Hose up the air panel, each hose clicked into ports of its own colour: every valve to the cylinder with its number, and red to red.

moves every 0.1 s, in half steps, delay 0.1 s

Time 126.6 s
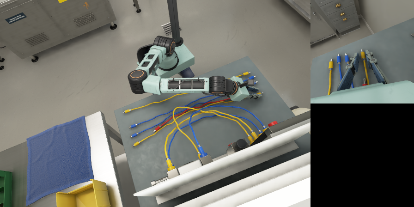C562 R580729363575565515519501402024e442689369

R500502500
hold
R500500500500500500475
hold
hold
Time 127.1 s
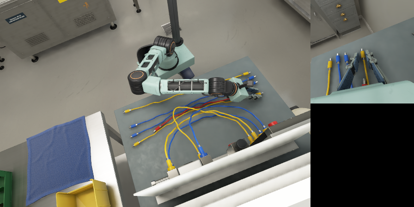C562 R580731363575564516520501402024e441690369

hold
hold
hold
hold
hold
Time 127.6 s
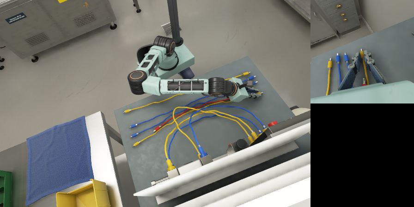C562 R580730363575564516520501402013e441690369

R501482498
R499464497500502500500
R491446496500512500500
R481434494498522499500
R473436491498530499500
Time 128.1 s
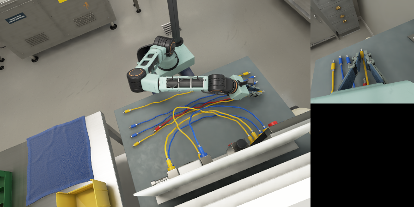C562 R579723362576564513516501401013e440685371

R472446489500534500500
R470452488500536500500
R469454487500538500500e482418581
R468458489500538500500e491422587
R470460488502538501500e502424591
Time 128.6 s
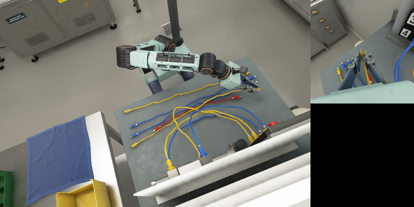C562 R572708359576564487483500401013e433662391

R470458488500538500500e510426597
R470458488500538500500e518434598
R471458486500538500500e524444594
R473460482500538500500e529452587
R474464479500538500500e536460577
